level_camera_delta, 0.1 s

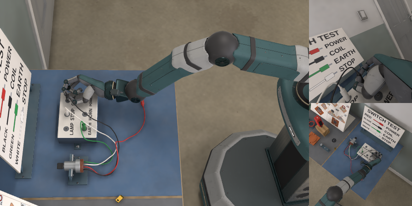R -211 1360 792, -81 25 -53, -58 -14 81, 0, tips 20 35 106, 19 55 108, 7 45 63. Camera 2285, 5 87 50, 100 -6 0

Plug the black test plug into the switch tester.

R501514499503500501499t500517490i502484489m500499500
